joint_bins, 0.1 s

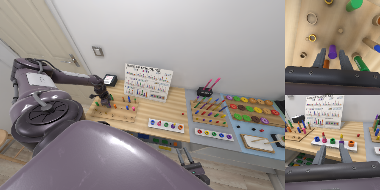R joints 23 62 -113 113 55 9 -144, 302 -102 143, 71 67 -22, 69 -73 0, 33. L joints 73 83 -120 86 -44 2 44, 314 535 50, -1 -1 -100, 76 65 -1, 34. Torso joints 887. Base. Head 34 53. Camera 115 43 770, 50 33 -80, 55 -83 0

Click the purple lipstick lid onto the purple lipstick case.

128 128 128 128 128 128 128 78 127 127 128 127 129 128 128 80 128 128 128 128 128 128
